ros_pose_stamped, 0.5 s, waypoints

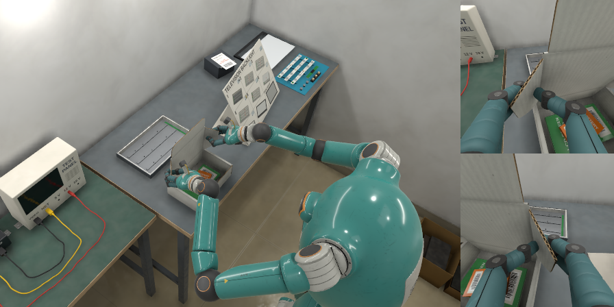R 653 -117 155, 84 21 -50, 25 -97 0, 0, tips 0 -5 142, 12 6 146, -12 12 145. L 654 114 157, 83 -22 -51, -26 -96 -1, 0, tips 0 2 142, 12 -8 146, -12 -17 146. Base. Camera 46 828 1386, 30 -57 -76, -83 -56 9
right_pose: {position: {x: 0.6528, y: -0.1165, z: 0.1554}, orientation: {x: -0.860, y: -0.110, z: -0.494, w: 0.061}}
right_gripper: {position: 0.0000}
right_thumb: {thumb_x: 0.0000, thumb_y: -0.0051, thumb_z: 0.1421}
right_index: {index_x: 0.0115, index_y: 0.0059, index_z: 0.1456}
right_middle: {middle_x: -0.0115, middle_y: 0.0125, middle_z: 0.1451}
left_pose: {position: {x: 0.6537, y: 0.1136, z: 0.1575}, orientation: {x: 0.861, y: -0.118, z: 0.492, w: 0.060}}
left_gripper: {position: 0.0000}
left_thumb: {thumb_x: 0.0000, thumb_y: 0.0020, thumb_z: 0.1420}
left_index: {index_x: 0.0115, index_y: -0.0083, index_z: 0.1464}
left_middle: {middle_x: -0.0115, middle_y: -0.0167, middle_z: 0.1459}
base: {forward: 0.0000, left: 0.0000, turn_left: 0.000}

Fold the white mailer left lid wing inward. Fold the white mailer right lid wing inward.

right_pose: {position: {x: 0.6534, y: -0.0924, z: 0.1566}, orientation: {x: -0.864, y: -0.063, z: -0.499, w: 0.032}}
right_thumb: {thumb_x: 0.0000, thumb_y: 0.0152, thumb_z: 0.1294}
right_index: {index_x: 0.0115, index_y: -0.0191, index_z: 0.1311}
right_middle: {middle_x: -0.0115, middle_y: -0.0045, middle_z: 0.1380}
left_pose: {position: {x: 0.6543, y: 0.0899, z: 0.1579}, orientation: {x: 0.865, y: -0.070, z: 0.496, w: 0.033}}
left_thumb: {thumb_x: 0.0000, thumb_y: -0.0168, thumb_z: 0.1301}
left_index: {index_x: 0.0115, index_y: 0.0186, index_z: 0.1308}
left_middle: {middle_x: -0.0115, middle_y: 0.0050, middle_z: 0.1366}
base: {forward: 0.0000, left: 0.0001, turn_left: 0.000}
